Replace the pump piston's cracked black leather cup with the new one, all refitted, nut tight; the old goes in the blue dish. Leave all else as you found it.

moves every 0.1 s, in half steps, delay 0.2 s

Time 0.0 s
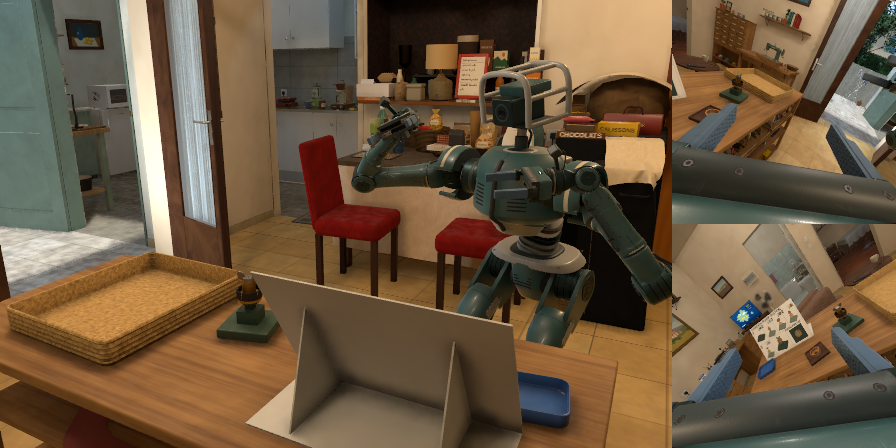C517 R532552649462507408418544537110e521603739 L590576588401507508507487599110e686634566

hold
R500496500 L500496500
R500488500e500488500 L500488500e500488500
R500476500e501474503 L500476500e502476501
R500464500e500464500 L500464500e500464500
R500454500e498456495 L500454500e497454496
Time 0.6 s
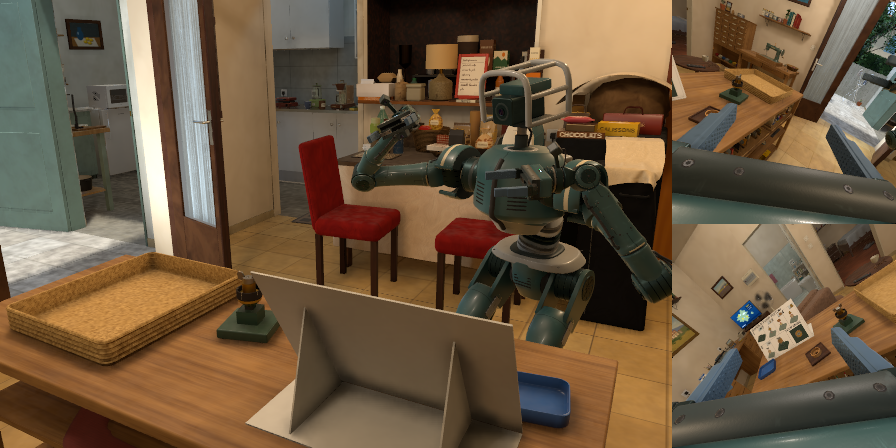C517 R532550649463507408418544537110e521602739 L590574588401507508507487599110e686632566

R500448500e498452492 L500448500e497450494
R500454500e499456497 L500454500e499454497
R500458500e500458500 L500458500e500458500
R500458500e500458500 L500458500e500458500
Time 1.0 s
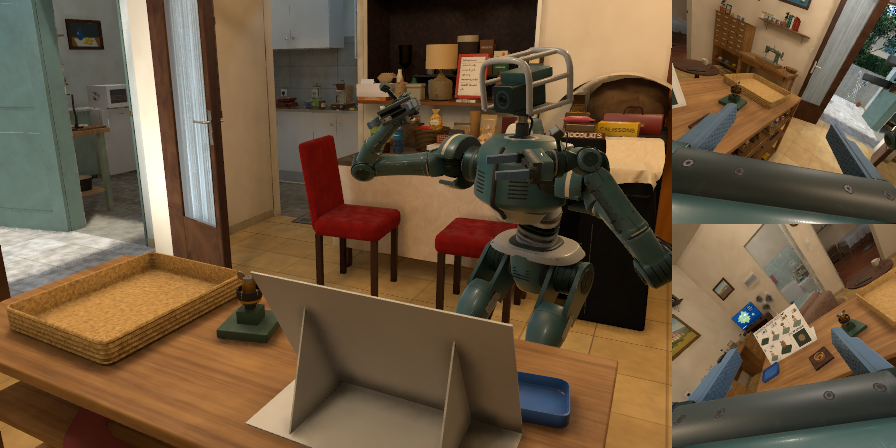C517 R532540649462507408418544537110e520592738 L590564588401507508507487599110e685623565

R500460500e501460503 L500462500e499462502
R500462500e501460503 L500462500e500462500
R500464500e500464500 L500462500e500464500
R500462500e500464500 L500462500e500462500
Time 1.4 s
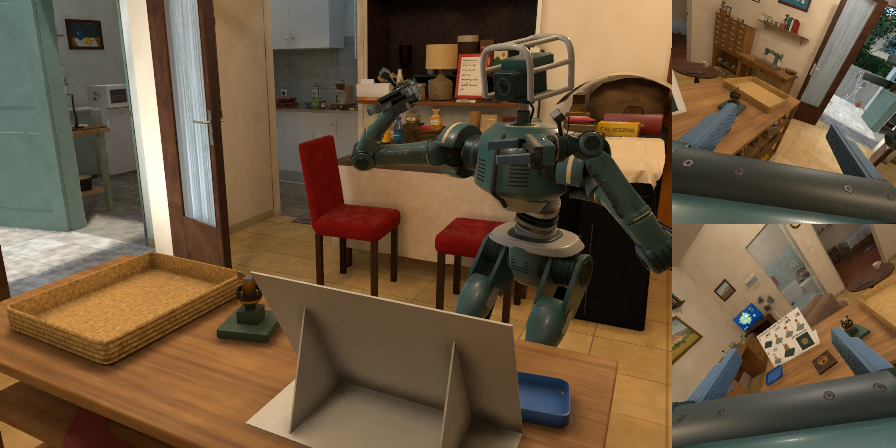C517 R532531649462507408418544537110e520583738 L590555588401507508507487599110e685613565

R500462500e500462500 L500462500e500462500
R502464501e500462500 L500462500e500462500
R500462500e500462500 L500462500e500462500
R500462500e500462500 L500464500e502464501
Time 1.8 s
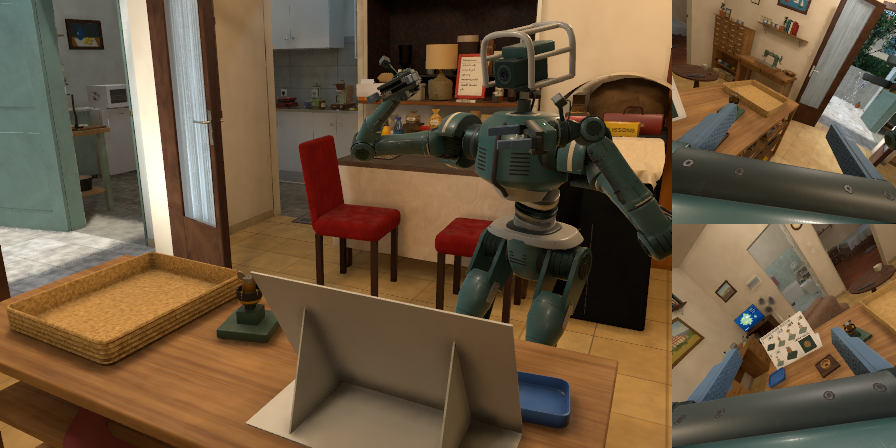C517 R532522649462507408418544537110e520575738 L590546588401507508507487599110e685605565

R500462500e500462500 L500462500e502462501
R500464500e501464503 L500464500e501464503
R500472500e503468506 L500472500e505470507
R500484500e502480508 L500484500e505482507
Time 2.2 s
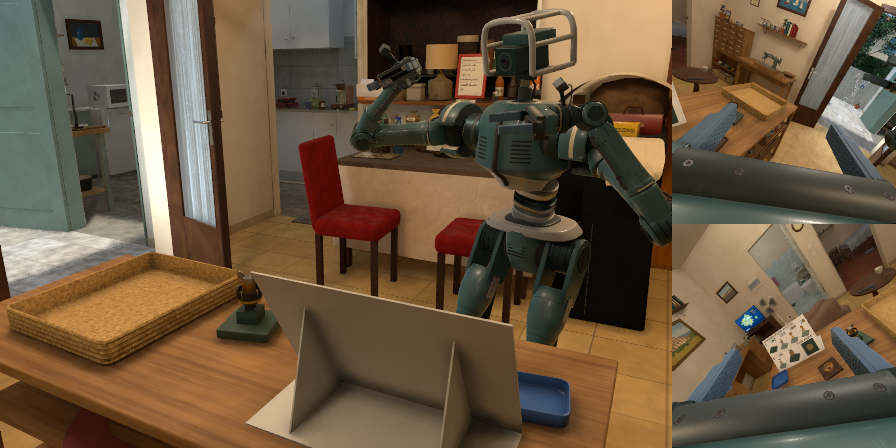C517 R532514649462507408418544537110e520566738 L590538588401507508507487599110e685596565

R500494500
L500498500
hold
hold
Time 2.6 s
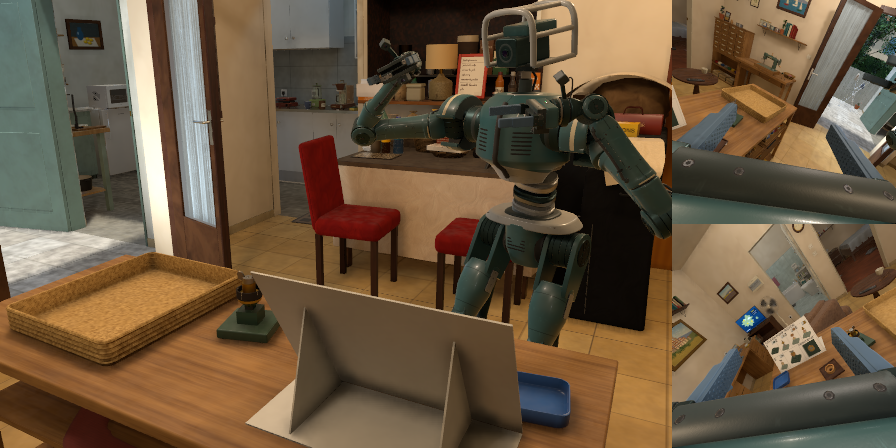C517 R532511649462507408418544537110e521562739 L590535588401507508507487599110e686592566

hold
B501499500
B504497502
B509493506
B515489509
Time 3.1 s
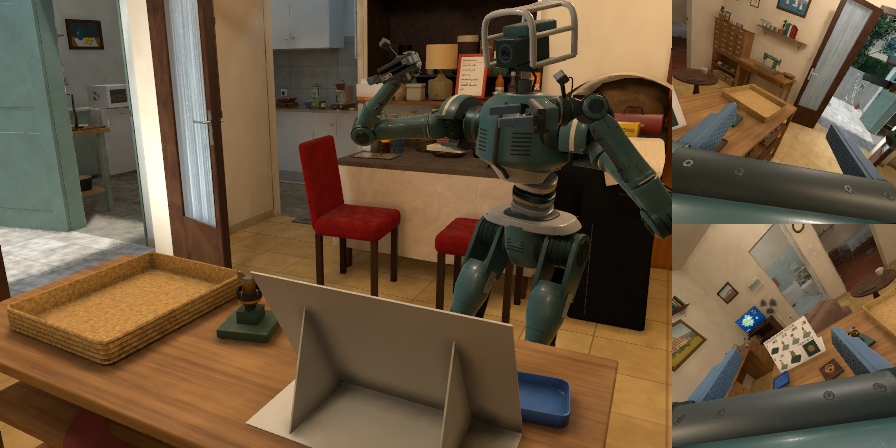C517 R532511649463507408418544537110e521562739 L590535588401507508507487599110e686592566

B521484511
B526480514
B531477517
B535474520
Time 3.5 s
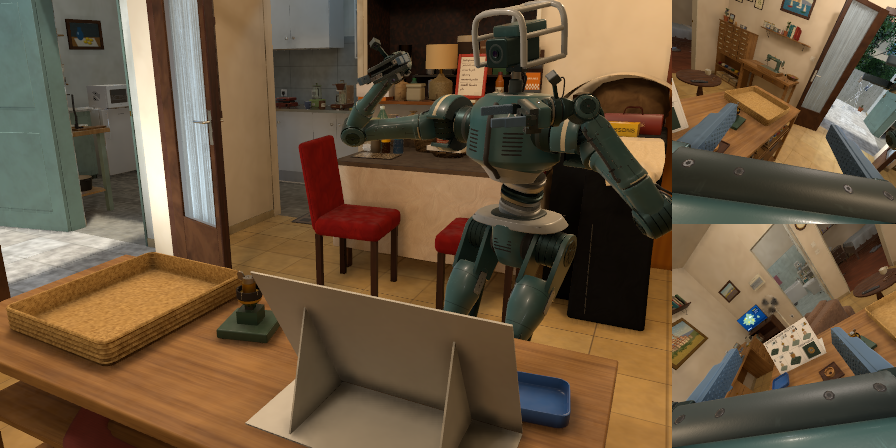C517 R524511645465507407417544534110e512562736 L583535586400507505504487599110e681592566

B539471522
B541469524
B544468525
B547466526
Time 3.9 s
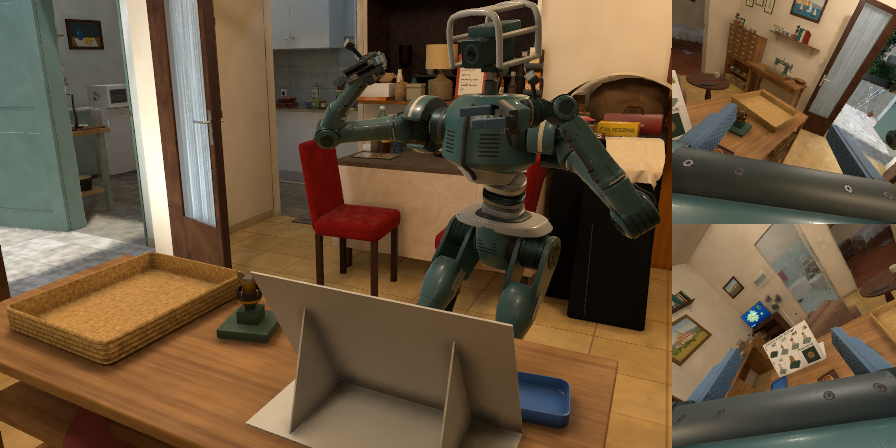C517 R506511636471507405415544529110e490562727 L570535581400507498498487599110e669592568

B548464527
B548464527
B548464527
B548465527
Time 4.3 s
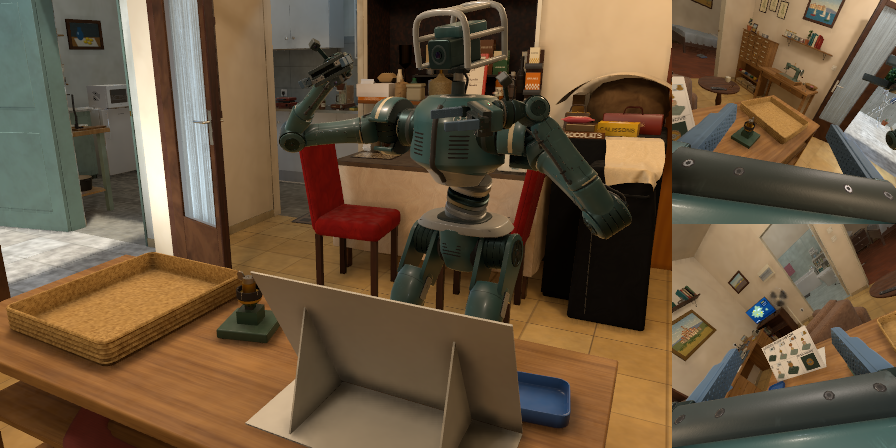C517 R485511623479507402413544522110e462562712 L552535573401507490489487599110e653592568

B547466527
B545467525
B543468524
B540470523
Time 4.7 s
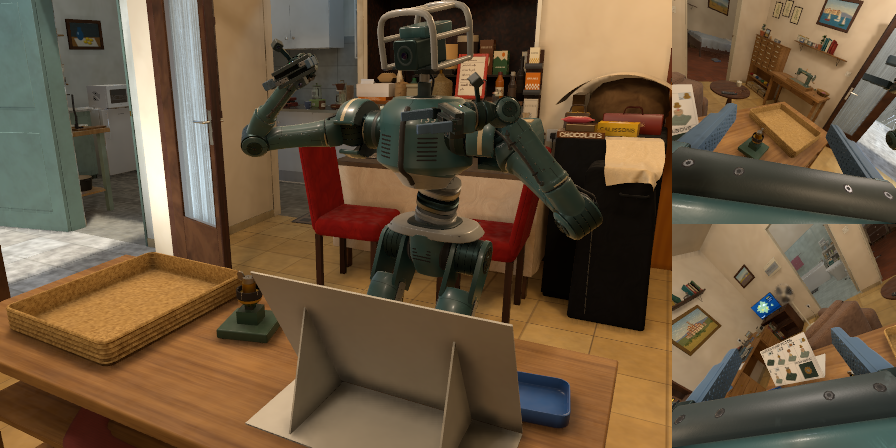C517 R464511608487507401412544515110e434562695 L536535564402507482481487597110e636592567

B536473520
B532476518
B527479516
B523483513
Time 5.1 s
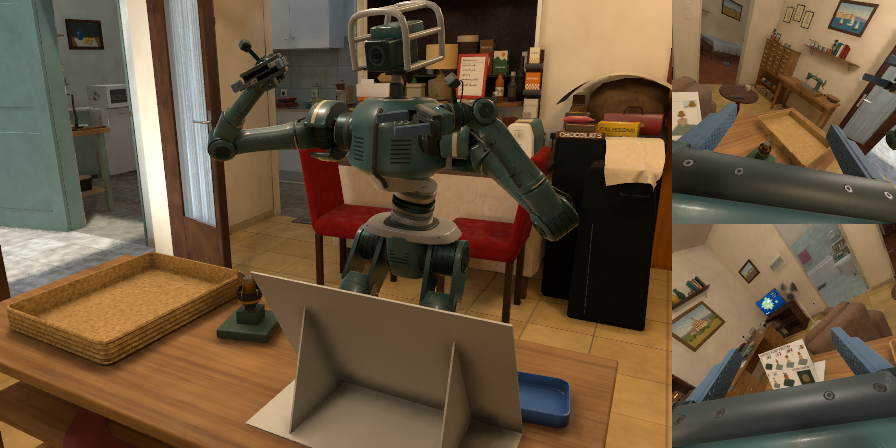C517 R448511595494507400411544509110e411562679 L522535555403507476475487596110e622592565

B518487510
B512491507
B506495504
hold
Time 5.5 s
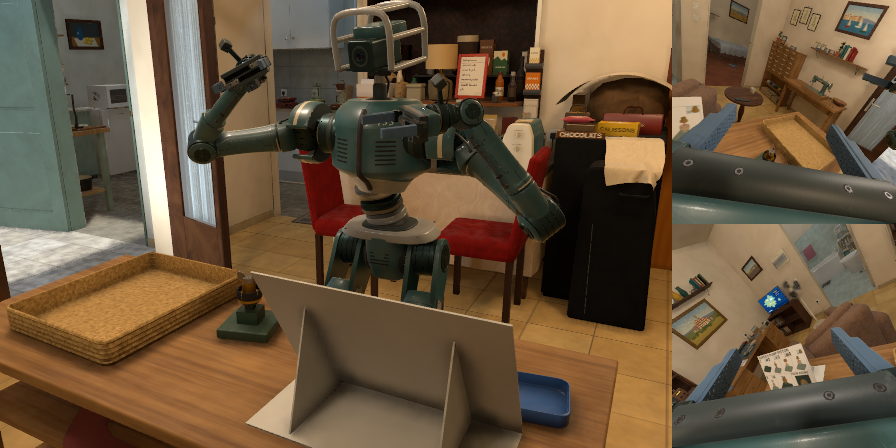C517 R440511587498507400410544505110e398562668 L516535550404507472471487595110e614592564

hold
hold
hold
hold
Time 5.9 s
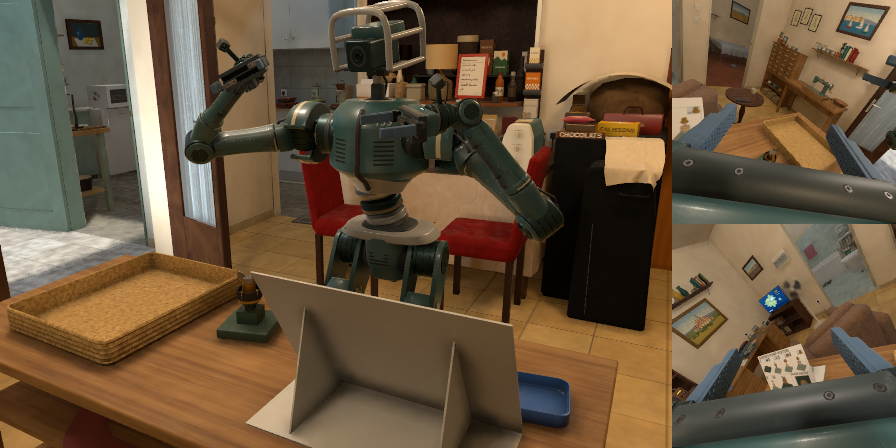C517 R440511586498507400410544505110e397562667 L515535550404507472471487595110e613592564

E506507
E526530
E553562
E579591
E591605
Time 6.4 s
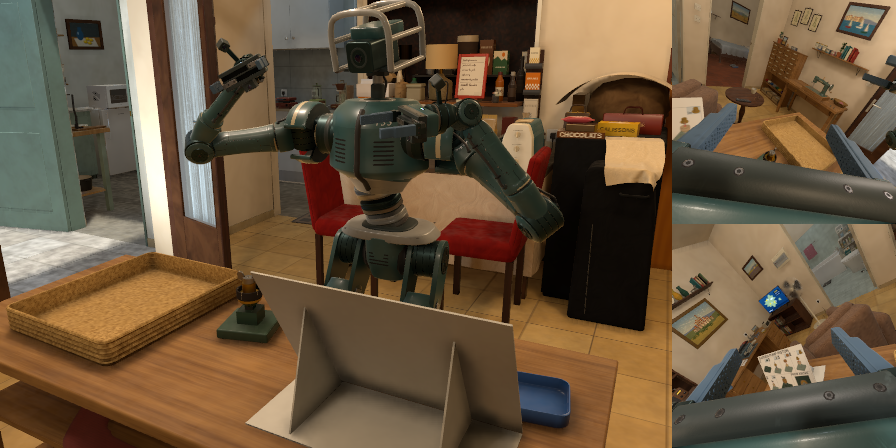C517 R439511586498507400410544505110e396562667 L515535550404507472471487595110e613592564

E586599
E562572
hold
hold
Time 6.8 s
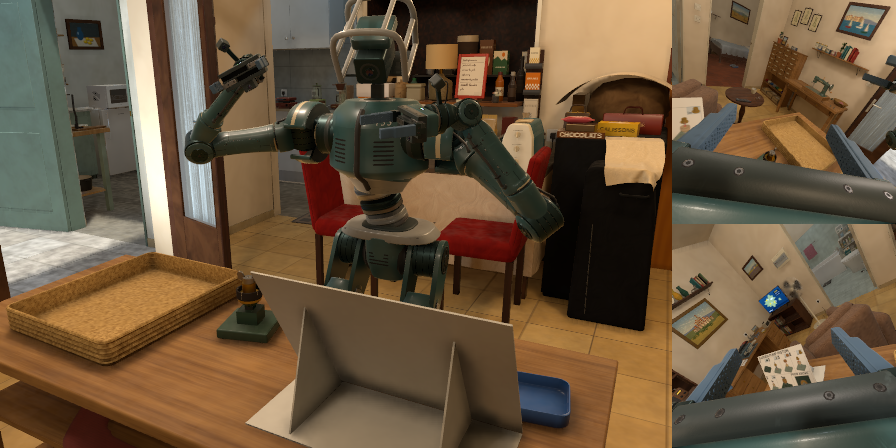C517 R439511586498507400410544505110e396562667 L515535550404507472471487595110e613592564

hold
hold
hold
hold
hold
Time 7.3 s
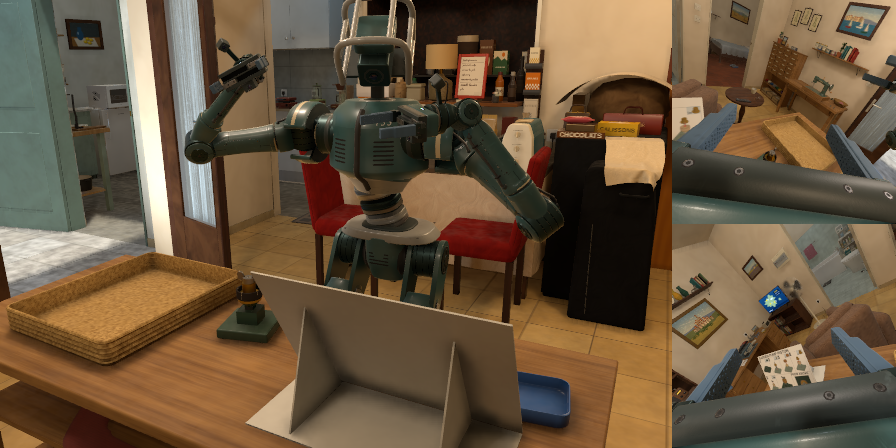C517 R439511586498507400410544505110e396562667 L515535550404507472471487595110e613592564

R501514494505496503460 L497516496503498493460
R503530485511494506460 L494536491505496487460
R505546476518490509460 L491556485508494480460
R508558470525486511465 L490574480511490473460
R507566466529484515500 L487582478512490469460
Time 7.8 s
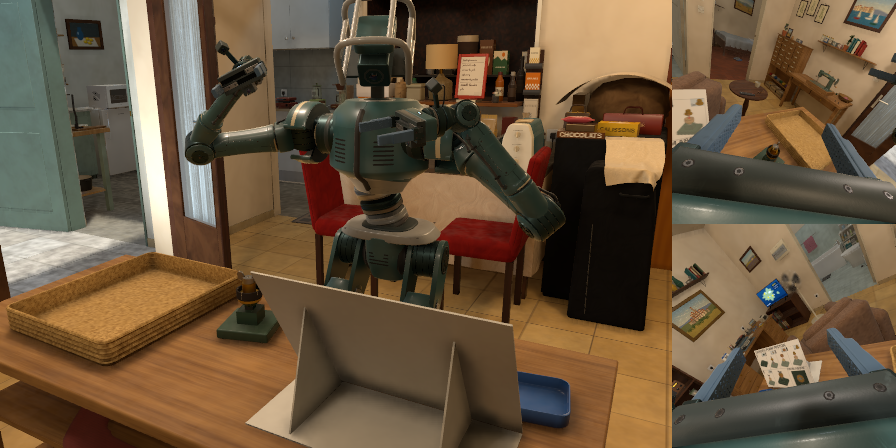C517 R440515584501513401409541505096e397562667 L514540549406514470468486594094e614591564

R507570466529484515500 L488586480512490469463
R508570468527484515500 L488584480512488469500
R508570468529484515500 L490586480512488467500
R506568468529484515500 L490584480512490469500
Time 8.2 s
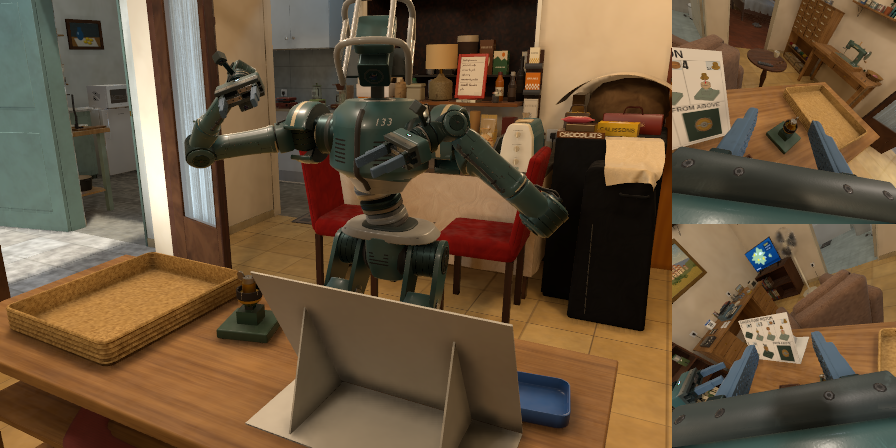C517 R441530577510534407405531501066e397564664 L512558544414538465457486589058e615589563

R506568468529484515500 L490586480512490469500
R506568468527484515500 L490586480514488469500
R506568468527486515500 L490582482514488469500
R504568469529486515500 L492582481512490467500
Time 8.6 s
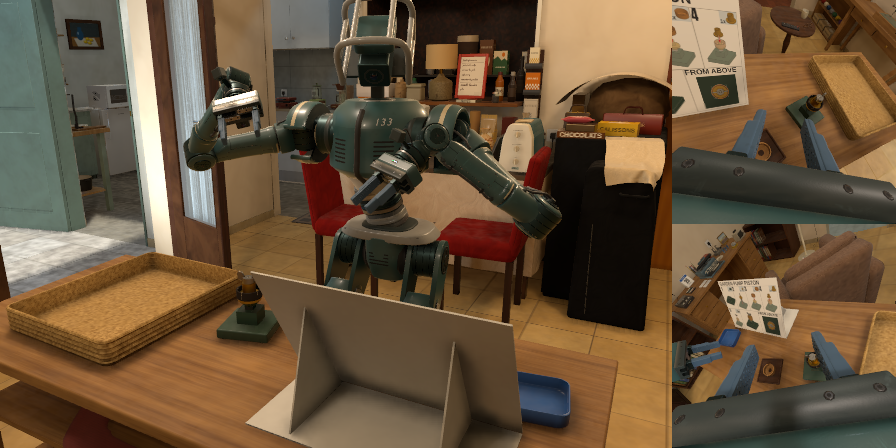C517 R443545570516555418402521495066e398565657 L509577539429560463447489584044e610589560

R504566471529484515500 L492582481512490467500
R504566471527484515500 L493580483512490469500
R504566471527484515500 L493570485511490473500
R502564471527484515500 L496552489508492480500
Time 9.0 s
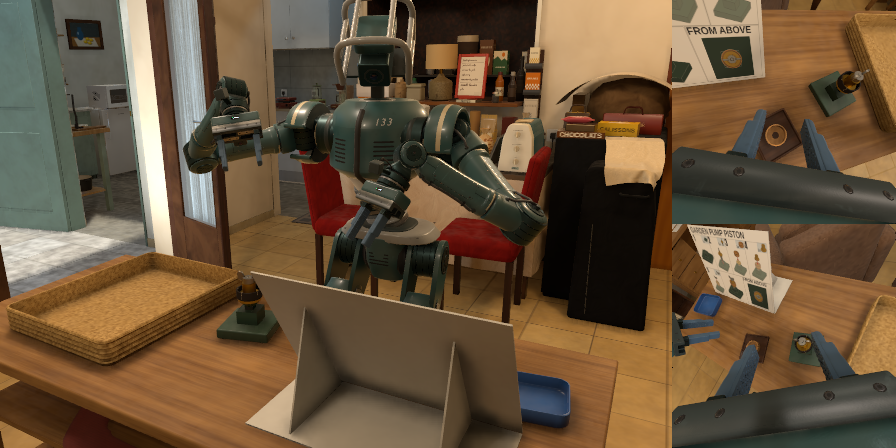C517 R444561563518573434402512486066e401566649 L507596535449579465438495578044e601592557

R502564471529486515500 L496534493505496487500
R502566471529486515500 L499518496
R502564471527484515500
R502562471528484517500
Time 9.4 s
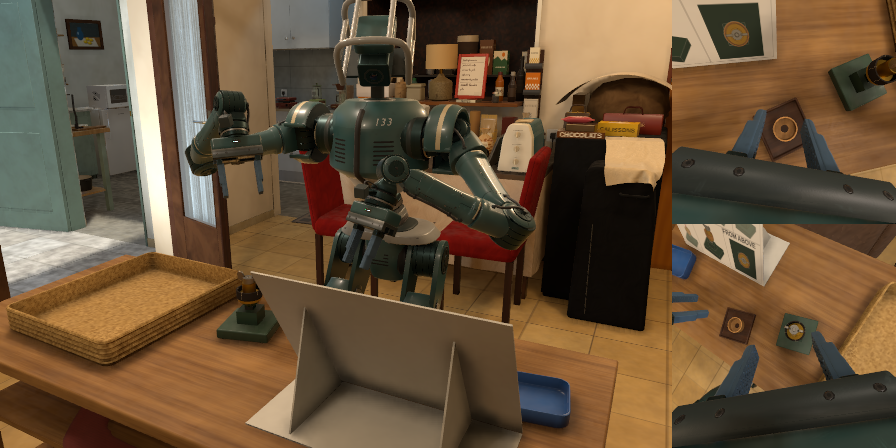C517 R445575556516587454403506476066e405566638 L506606532462587467434500575044e594593555

R502564471528486517500
R502562471527486515500
R501560473527486515500
R501558473525486513500
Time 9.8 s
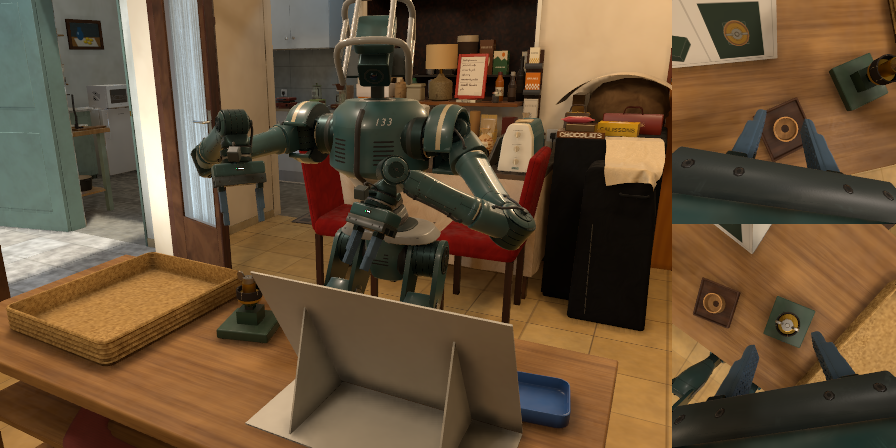C517 R445590550510597476406501465066e412565627 L506606532462587467434500575044e594593555

R501552475523486512500
R500538482518490511500
R500526488512494508500
R499514494505496503500
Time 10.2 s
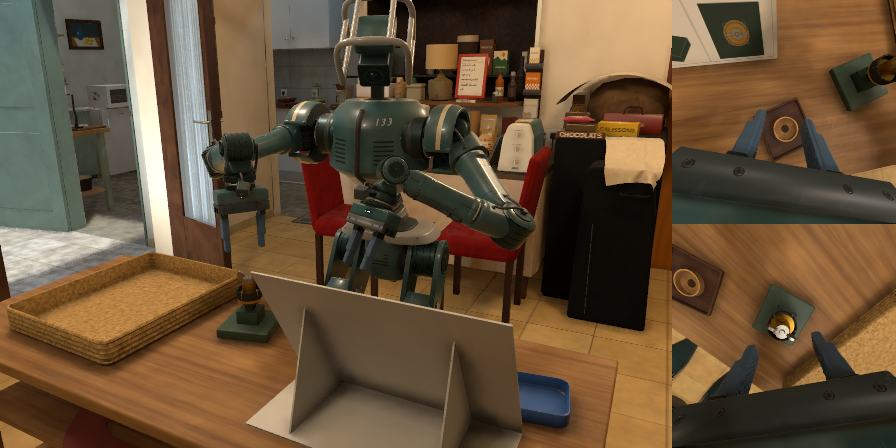C517 R445602544502600496411500455066e422564617 L506606532462586467434500575044e594593555

hold
R500500500500500500500
hold
hold
R511512504
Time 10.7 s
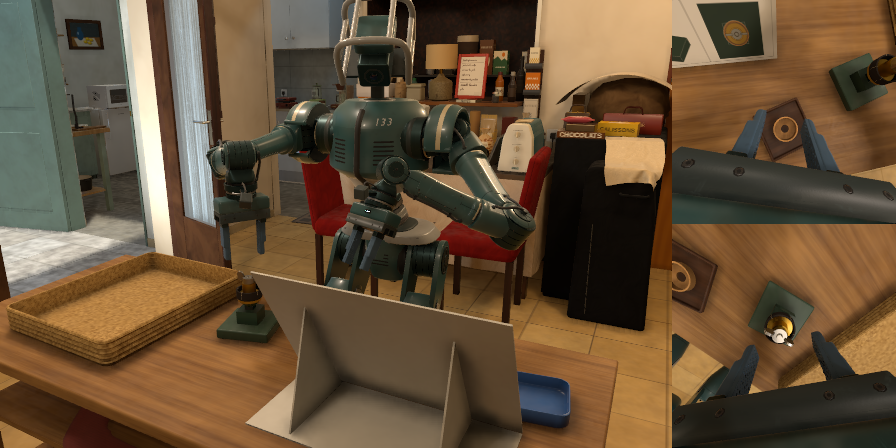C517 R445605543500600500412500453066e426563613 L506606532462586467434500575044e594593555

R522528508
R531548510
R536558507
R537554503
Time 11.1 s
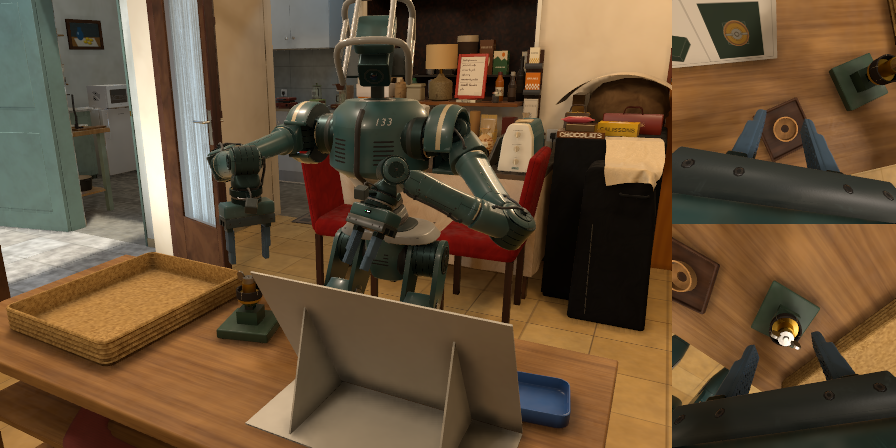C517 R448609544500600500412500453066e426565614 L506606532462586467434500575044e594593555

R537546501
R537528513
R536510529
R521500543
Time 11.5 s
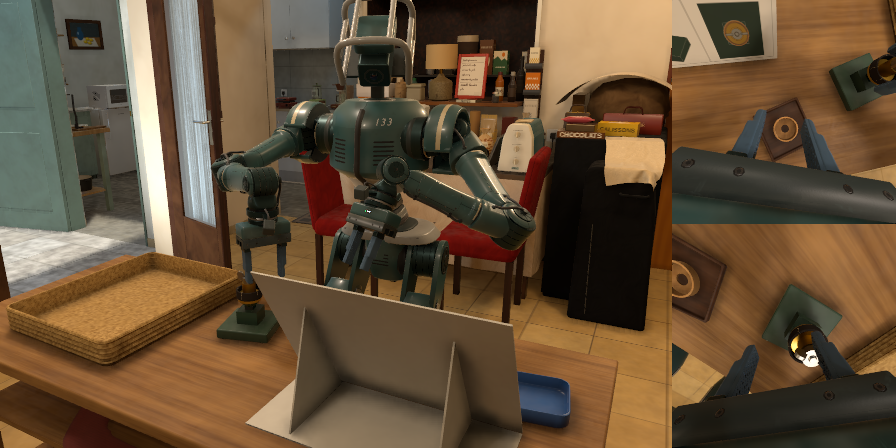C517 R457620545500600500412500453066e428571613 L506606532462586467434500575044e594593555

R504500550
R482500544
R464500534
R454500515
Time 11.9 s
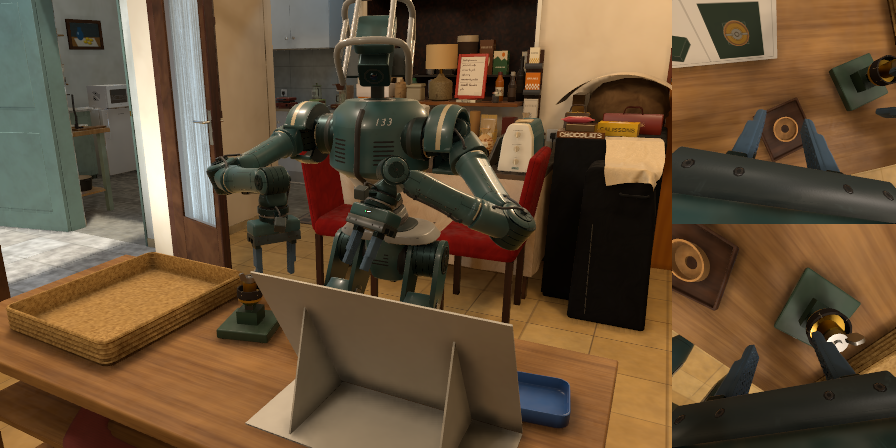C517 R460620554500600499412500453066e424574617 L506606532462586467434500575044e594593555

R450500496
R456500472
R473498455
R496498448
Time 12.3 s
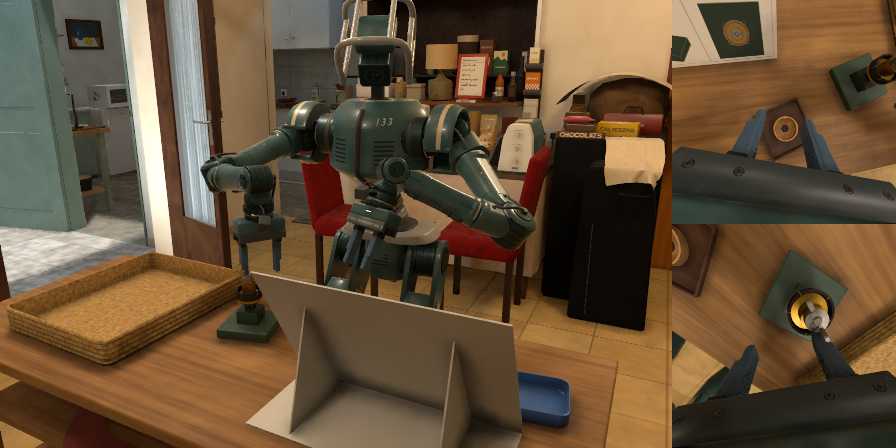C517 R450620556500600500412500453065e419574623 L506606532462586467434500575044e594593555

R520498449
R538500466
R547498482e530506478
R550498506
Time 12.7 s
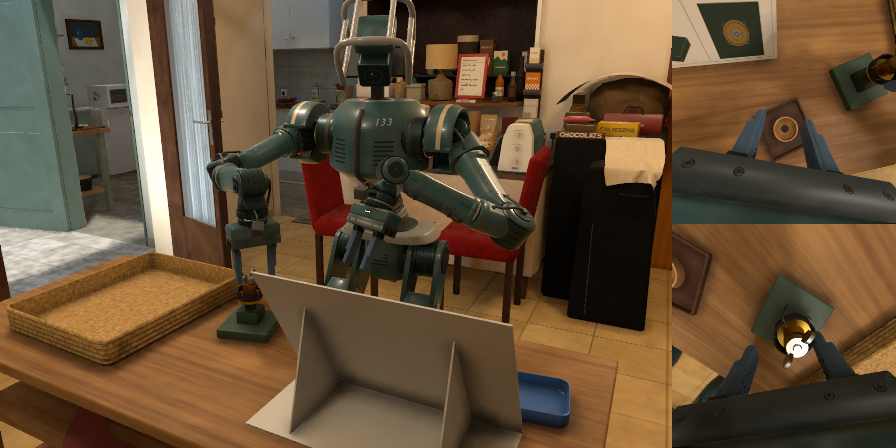C517 R451620546500600501411500454066e425572616 L506606532462586467434500575044e594593555

R546500527 L500500500
R525500544
R506500550
R484500544
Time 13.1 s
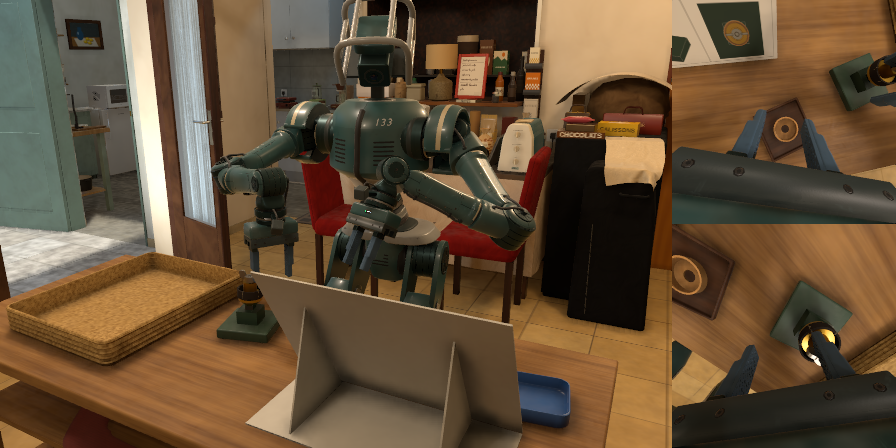C517 R460620549500600500412500453066e428573614 L506606532462586467434500575044e594594555

R466500533
R454500515
R448500496
R454500473
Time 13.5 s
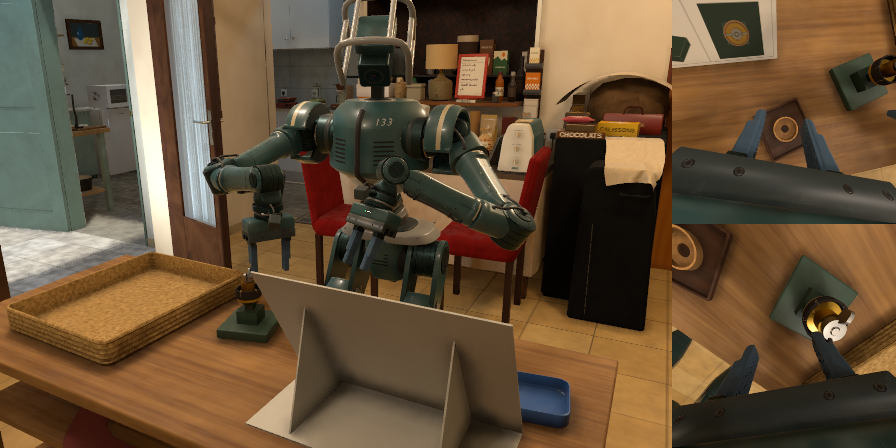C517 R456620557500600500412500453065e421575621 L506606532462586467434500575044e594594555

R473500456
R496500448
R520498449
R538500466
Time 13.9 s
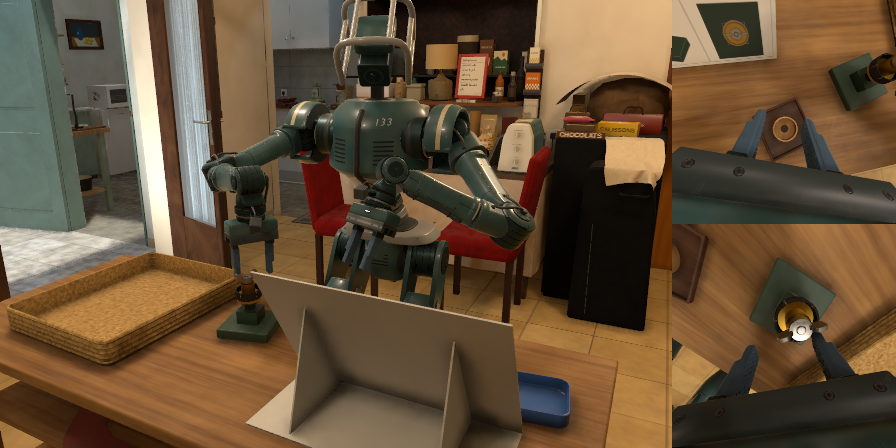C517 R448620551500600500411500454066e421573621 L506606532462586467434500575044e594594555

R547498482
R550498504
R546498525
R525500542
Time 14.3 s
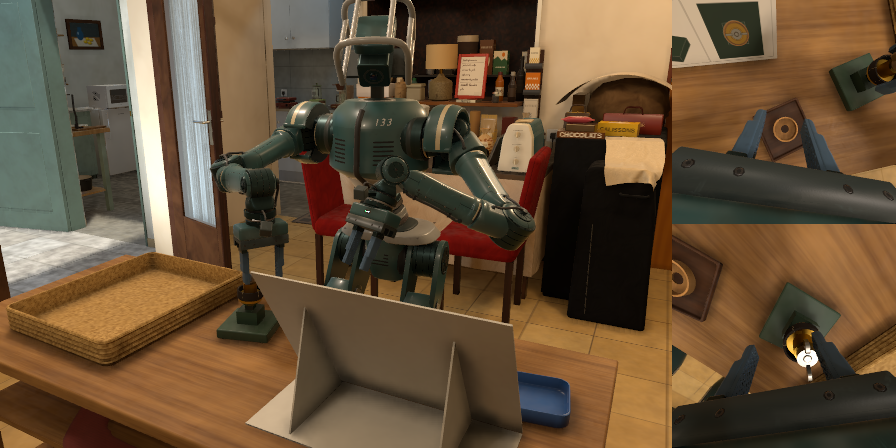C517 R456620545500600500412500453066e428572614 L506606532462587467434500575044e594594555

R506500550
R485502546
R467502537
R452500516
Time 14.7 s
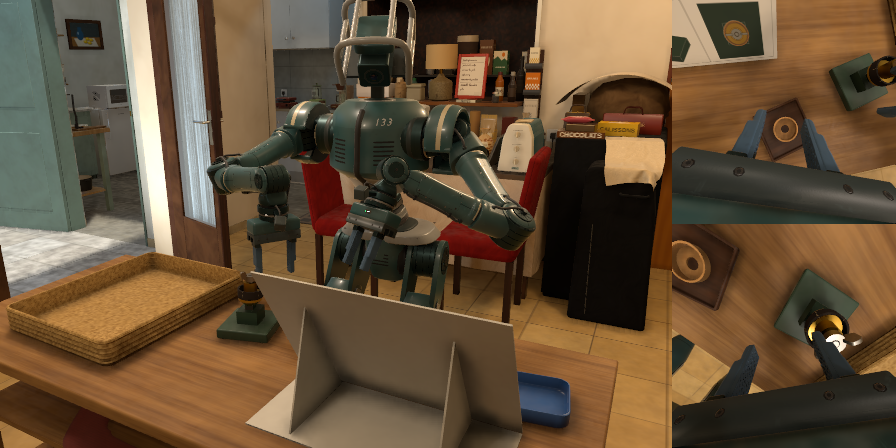C517 R460620554500600500412500453066e425574617 L506606532462586467434500575044e594594555

R448500496
R456500472
R473498456
R496498448
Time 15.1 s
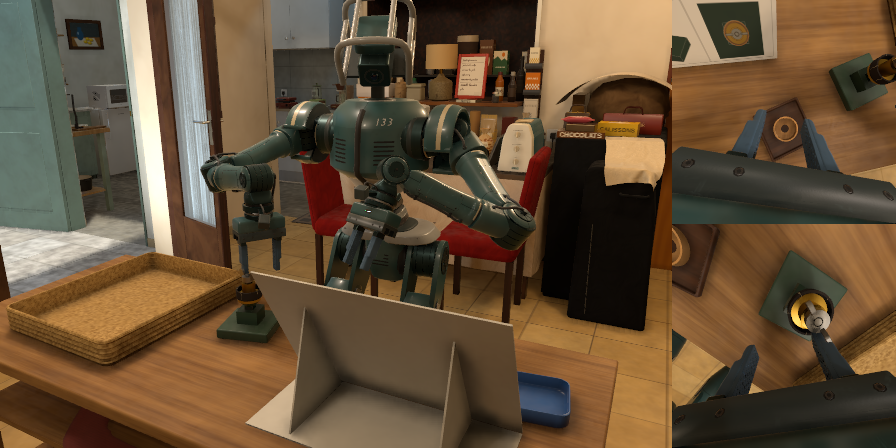C517 R451620556500600500412500453065e419574623 L506606532462586467434500575044e594594555

R520498447
R536498464
R547498482
R550500504
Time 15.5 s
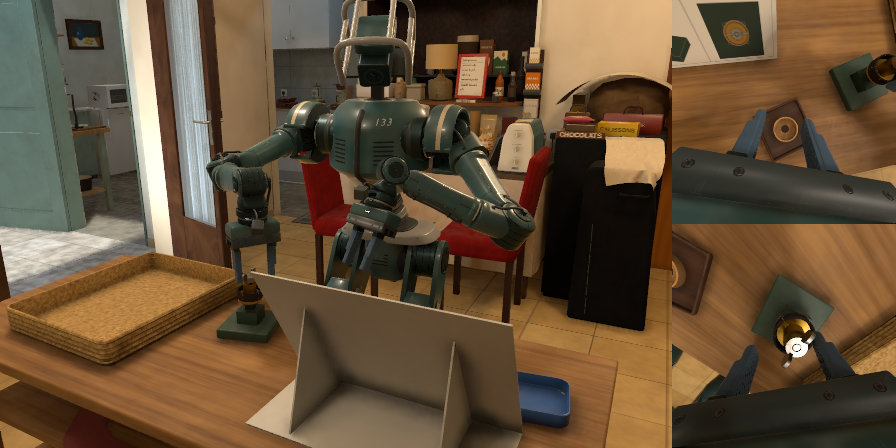C517 R451620547500600501411501454066e425572616 L506606532462586467434500575044e594594555

R548500527e501520506
R525500542e484520520
R506500550
R485502548
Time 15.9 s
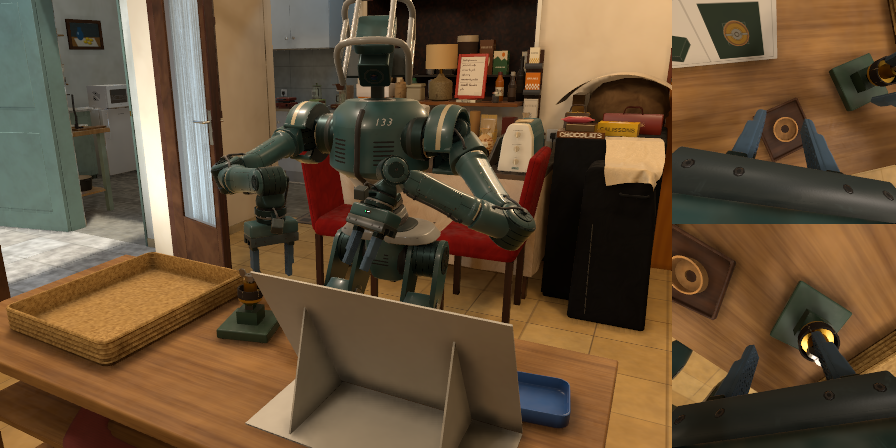C517 R460619549500600500412500453066e428573614 L506606532462586467434500575044e594593555

R467500537
R453500518
R451500500
R464500493
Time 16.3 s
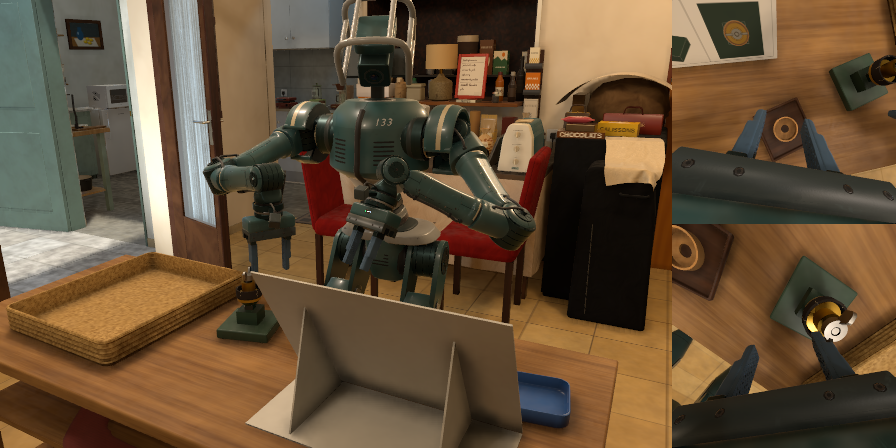C517 R456619557500600499412500453065e421575621 L506606532462586467434500575044e594594555

hold
hold
hold
R490500480
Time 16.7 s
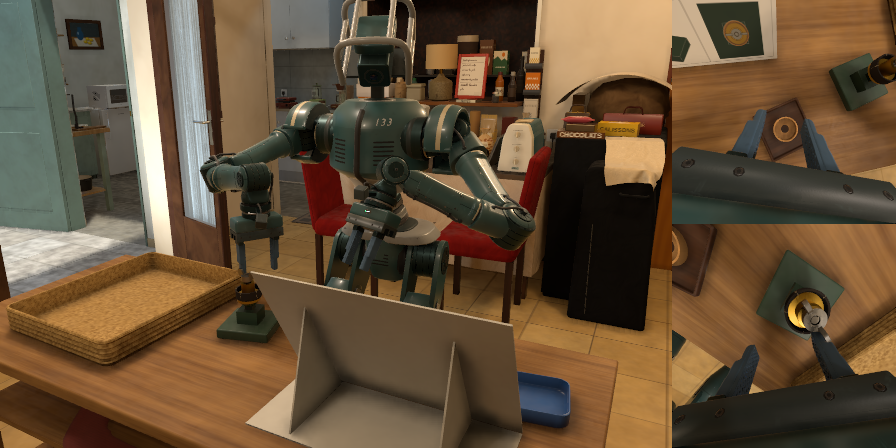C517 R450619557500600500412500453065e419574623 L506606532462586467434500575044e594594555

R482500459
R496500450
R518498449
R536498466
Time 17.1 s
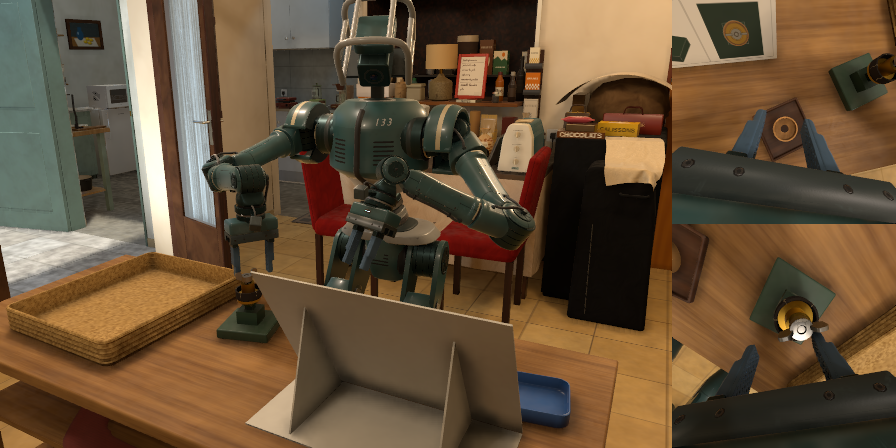C517 R448619551500600500411500454066e421573621 L506606532462586467434500575044e594594555

R547498480
R549500502
R548500525
R527500544
